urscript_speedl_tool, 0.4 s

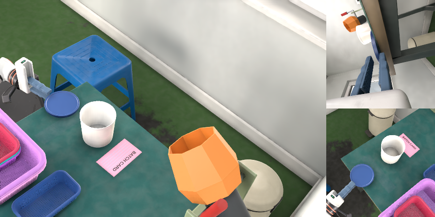R -264 1060 955, 84 0 -54, 0 100 0, 20. Camera 1059, 10 74 66, 99 -13 0

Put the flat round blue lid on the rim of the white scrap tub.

speedl(in_tool([0.000, -0.007, 0.002, 0.00, 0.00, 0.00]), a=5)
rq_move(255)
